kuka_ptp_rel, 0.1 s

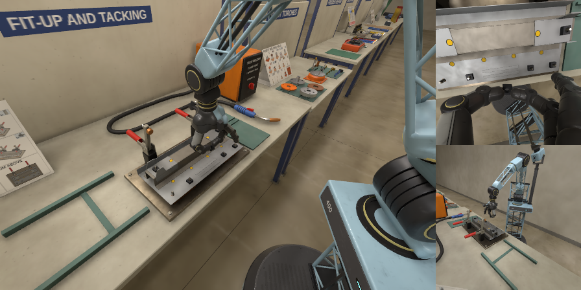R joints -4 26 -36 120 12 41 95, 526 -271 956, -9 -9 -99, -69 -71 13, 11, tips 0 -20 159, 30 95 176, 0 14 161, -30 96 176. Torso joints 477. Base. Camera 472 284 1433, 4 -77 -64, -99 -10 5

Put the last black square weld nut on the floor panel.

PTP_REL {A1 -1.53, A2 0.50, A3 0.92, A4 -0.29, A5 0.44, A6 0.15, A7 1.07}
GRIP(0.0)
